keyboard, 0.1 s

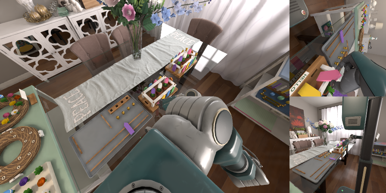R 122 620 303, -34 72 61, -75 17 -63, 17, tips 15 25 125, 15 70 126, 6 45 65, -10 42 58, -22 41 53. Base. Head -46 60. Camera 754, 0 87 50, 100 0 0

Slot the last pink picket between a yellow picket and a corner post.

> f7 w1 j1 x16
